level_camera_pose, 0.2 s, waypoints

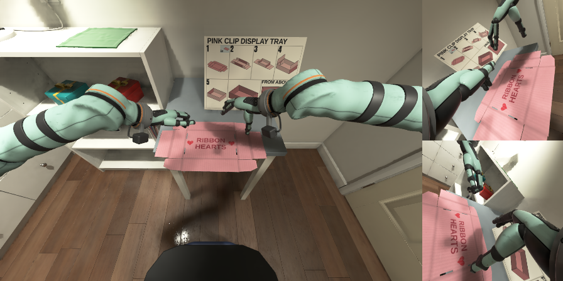R 75 312 312, -14 98 15, -69 -21 69, 81, tips 12 -10 103, 18 89 104, 3 90 105. L -101 339 284, 24 97 -2, -59 13 -79, 0, tips 54 -80 67, 19 -67 88, 4 -71 94. Base. Head 0 39. Camera 1266, 0 80 61, 100 0 0
R519578328486598515431479569081t500500500i500500500m500500500 L475585321524597498441513421000t500500500i500500500m500500500 B500500500 E500500

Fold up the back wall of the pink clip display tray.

R519578328486598515431479569080i500501500 L477584324527596500453513412000
